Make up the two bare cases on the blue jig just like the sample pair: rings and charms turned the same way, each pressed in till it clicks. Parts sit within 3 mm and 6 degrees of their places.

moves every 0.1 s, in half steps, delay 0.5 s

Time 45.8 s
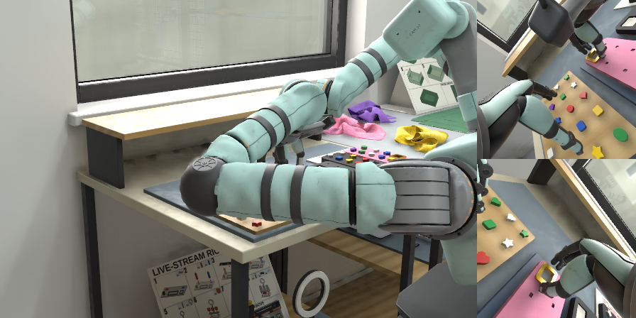C516 R528603590498600502432498573040t513511604i518564606m503564606e608526597 L516599554500600500565500424081t513510603i518414605m504410605e489577479

R503496495500502500500t499506500i500494500m500495500
R504494493499504498500t499512500i500488500m500489500
R503496495t500512500i500491500m500489500 L501496498
R501500498t500504500i500493499m500495500
Rt500504500m500496500
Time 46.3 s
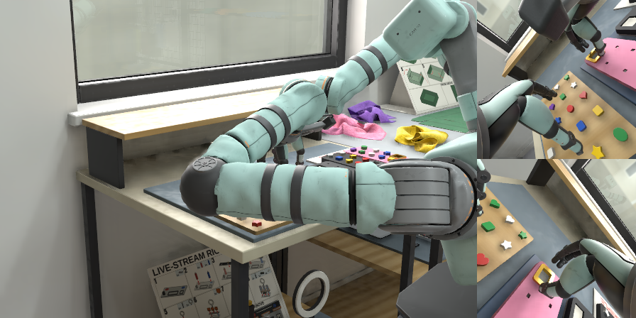C516 R528602590498600502432498573040t513513604i518565606m504565605e608526597 L516599554500600500565500424081t513510603i518414605m504411605e489577479

R502500499t500502499i500496499m500499500
R502500499t500501500i500499500m500498500
R501500498t500502499
R501502498t500505499i500498500m500498500
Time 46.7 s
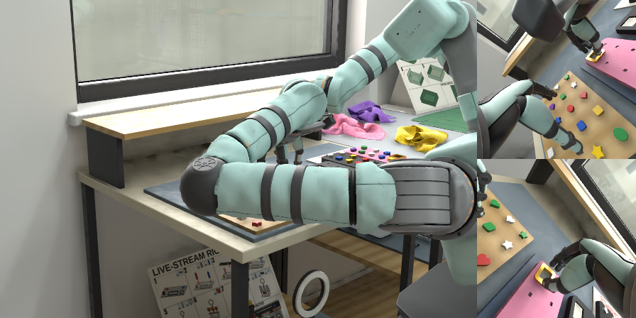C516 R528603589499600502433499574019t513523605i518554605m504555605e607525596 L516599554500600500565500424081t513510603i518414605m504410605e489577479

R502502499t500501500i500501500m499500500
R503502497500504500500t500504499i500498499m500499499
R503500495500506500500t500498501i500501500m500501500
R501500496498506501500t500497501
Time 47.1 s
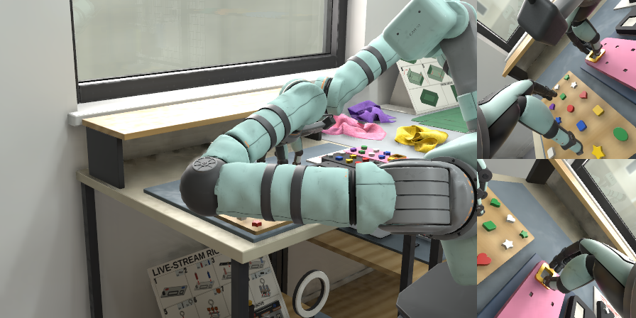C516 R528603589499600502433499574015t513525604i518553605m504553605e607526596 L516599554500600500565500424081t513510603i518414605m504410605e489577479

R501500496501508502500
R501502498t500497501i500502501
R502504499t500497501i500501501
R502506499t501496501
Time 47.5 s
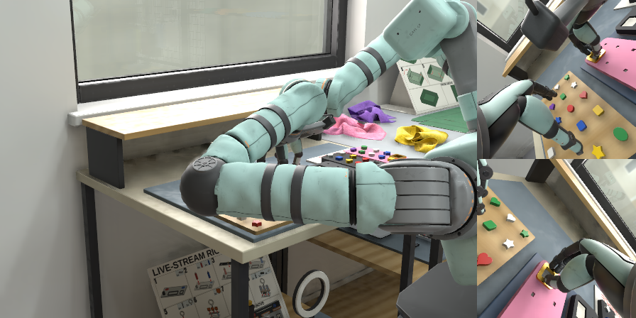C516 R528604589499600501435499576012t513528604i518552605m504553605e606526596 L516599554500600500565500424081t513510603i518414605m504410605e489577479

R502508499
hold
Rt501495501
R502508499499500498500
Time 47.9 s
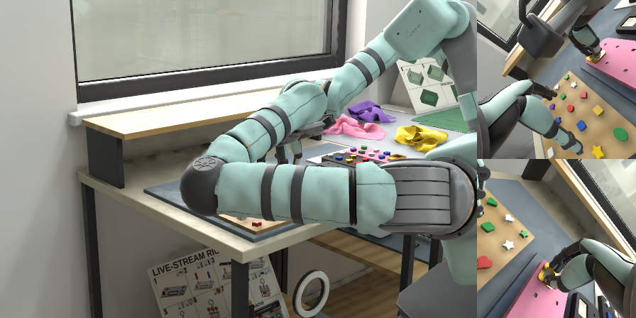C516 R528604589499600502437498578014t512527604i518553605m504553605e605525595 L516599554500600500565500424081t513510603i518414605m504410605e489577479

Rt502495501i500500499
Rt502495501
Rt502494501
R502508499500500500500 Li499497499m500506501
Rt502493502 Li498497499m500528496
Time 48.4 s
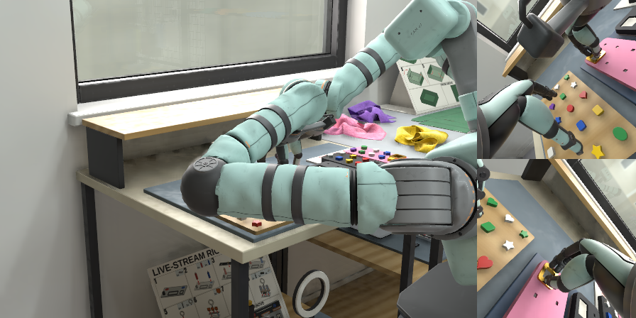C516 R528604589499600502437498578014t512527604i518553606m504554605e605525595 L516599554500600500565500424081t513510603i518414605m504410605e489577479

Li496497499m501547478
Li496499499m501544463
Rt503493502 Li498499500m499526465
Lm499510480
Rt503492502i500500501 Li498497499m501502493
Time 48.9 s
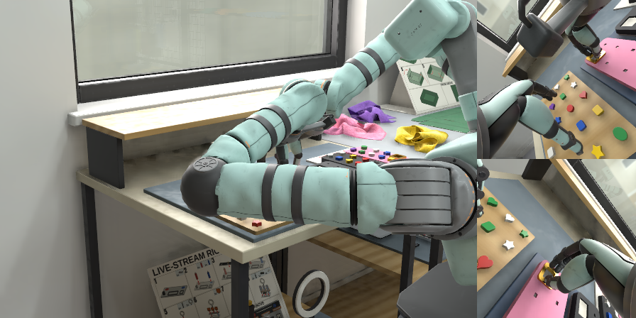C516 R528604589499600501437499578014t512527604i518553605m504553605e605526595 L516599554500600500565500424078t513510603i516412604m504427604e489577479

Lm501501495
R502506499t503488502i500504501m500503501 Lt500498501i499507502
R502502499t503481501i500510500m500509500 L502498499501500502500t500492501i500512501
R501498498t503473500i500518499m500514500 L502496499503500503500t500489501i500511501
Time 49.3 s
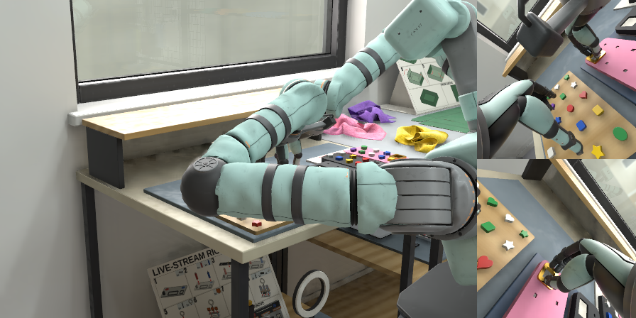C516 R528604589499600501437499578014t512527604i518553605m504554605e605526595 L516599554500600500565500424060t513510603i514412604m504463567e489577479

Rt503470498i500515499m500513499 Lt500488501i500511500m500500499
R503494497t499490499i500508500m500508500 Li500511500
R506486498500494500500t497504499 Lt500494499i500512500
R511478501500488500500t497509500 Lt500497498i500511500
